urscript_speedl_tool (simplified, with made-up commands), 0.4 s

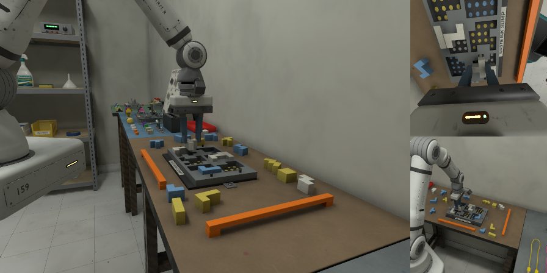R -36 157 664, 1 100 0, -93 1 -37, 30. Camera 221, 0 22 98, 100 -2 0

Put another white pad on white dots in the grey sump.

speedl(in_tool([0.000, 0.000, 0.008, 0.00, 0.00, 0.00]), a=5)
rq_move(194)
